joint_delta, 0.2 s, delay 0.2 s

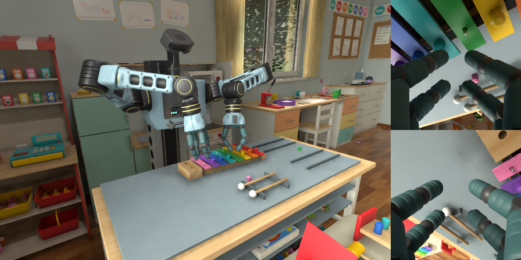R joints 123 39 -117 100 -69 69 93, 508 -131 128, 16 13 -98, -78 62 -4, 24, tips 18 -20 131, 19 20 131, -19 20 131, -19 -20 131. L joints 114 30 -108 108 -82 68 131, 466 41 97, 21 -13 -97, 56 83 0, 15, tips 18 16 131, 19 -15 131, -19 -14 131, -19 14 131. Torso joints 540. Base. Camera 1058 -470 390, -83 48 -27, 51 86 -4

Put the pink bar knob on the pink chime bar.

R410351553330532552132501t500500500i500500500m500500500r500500500 L497691492530522542214509t500504500i500495500m500494500r500506500 T502 B500500500
